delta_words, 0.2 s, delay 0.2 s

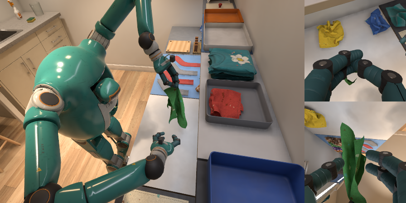R 23 654 418, 25 53 81, -97 14 21, 32, tips 0 -25 146, 12 24 146, -12 23 146. L 68 519 610, 49 78 -38, -60 0 -80, 0, tips 0 0 143, 12 3 145, -12 -2 146. Base. Camera 877, -5 71 70, 100 7 0

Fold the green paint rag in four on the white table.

R left 1 away 6 cw 1 close 8t500508498i500495499m500495499 Lt500477485i500519488m500522488 B500500500
